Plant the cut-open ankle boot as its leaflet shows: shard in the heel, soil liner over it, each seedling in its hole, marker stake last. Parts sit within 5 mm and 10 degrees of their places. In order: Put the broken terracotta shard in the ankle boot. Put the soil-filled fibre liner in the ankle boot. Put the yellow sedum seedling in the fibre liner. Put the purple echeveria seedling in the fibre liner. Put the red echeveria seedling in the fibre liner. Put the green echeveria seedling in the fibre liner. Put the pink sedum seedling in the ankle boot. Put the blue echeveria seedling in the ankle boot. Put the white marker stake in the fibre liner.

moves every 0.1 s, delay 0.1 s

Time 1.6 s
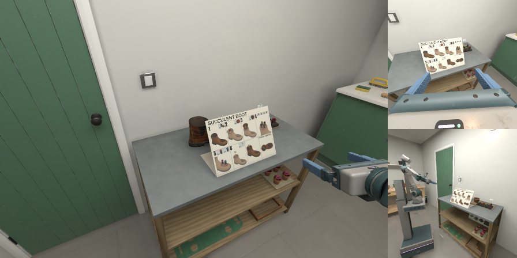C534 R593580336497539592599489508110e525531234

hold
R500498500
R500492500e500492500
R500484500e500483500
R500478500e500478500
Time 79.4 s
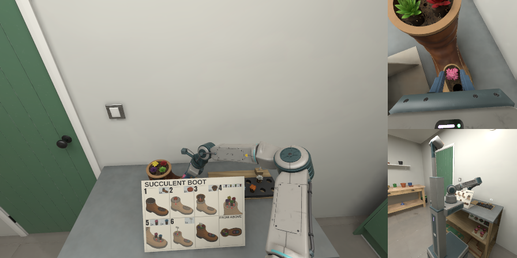C534 R492680408453587512524500597037e581596347

R500508500500500500507
hold
hold
R500498500
R500491500
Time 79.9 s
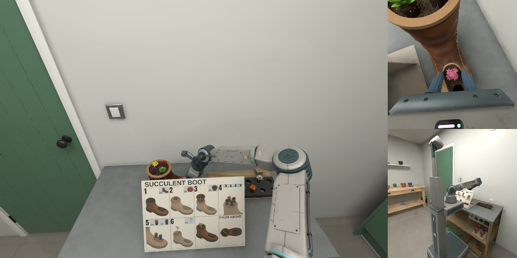C534 R492684408453587511524500597044e581599348

R501483500
R507477500
R514474499
R525470497500501500500
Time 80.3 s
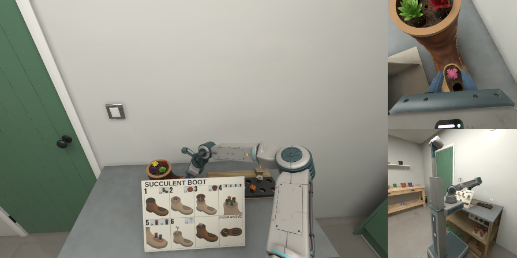C534 R494677408453587512524500597044e582595346

R534467496500502499500
R540465496e523478476
R541467496499501499500e523481475
R543469496499502498500
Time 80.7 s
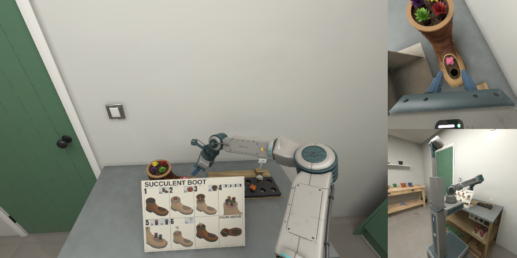C534 R504665407454588513526500596044e591587338

R545471495499502498503
R546474495499501499500
R548478495499501499500
R550483495499502499500
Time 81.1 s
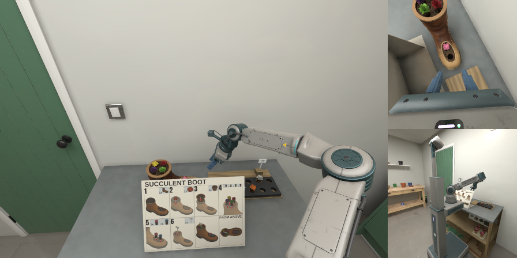C534 R526651404456589513529500596047e601581326

R551488495499502499500
R551498495
R549510495499501499500
R544524495499502498500
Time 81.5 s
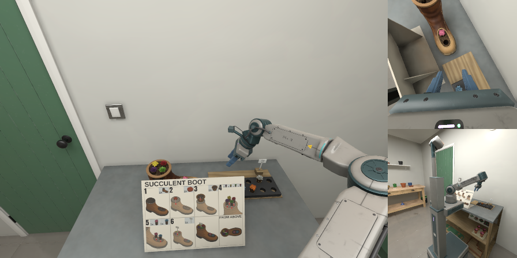C534 R548646402458590514531500595047e610581316

R537535496500502498500
R527544497500502498500
R519549498
R511550499499501499500
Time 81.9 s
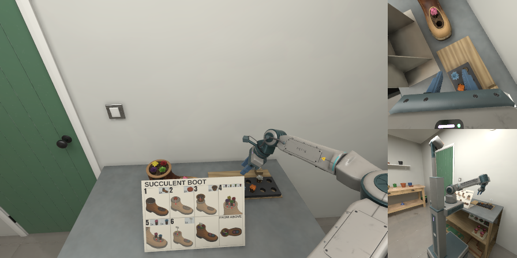C534 R565660400460591514534500594047e616588312

R507548500500501499500
R503538500500501499500
R501527499
R500514499
